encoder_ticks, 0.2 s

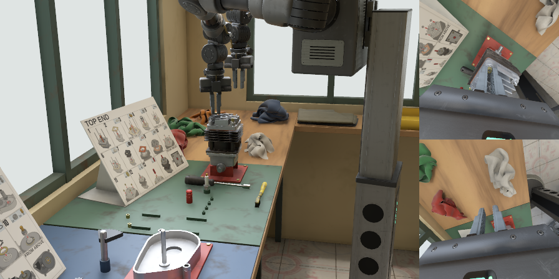R joints 102 41 -118 109 -69 3 62, 491 -309 1083, 0 0 -100, -100 -7 0, 18. L joints 99 -12 -123 86 -57 12 -51, 471 -38 1036, -2 1 -100, -86 -51 1, 9. Torso joints 918. Base. Camera -261 1545 1435, 41 -87 -28, -90 -43 -1
3213,2518,704,3286,1268,2078,2750,18,3171,1917,651,3027,1404,2182,1470,9,918,0,0,2048

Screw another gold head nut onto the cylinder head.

3213,2518,704,3284,1268,2080,2747,18,3179,1910,639,3025,1419,2184,1118,7,917,0,0,2048
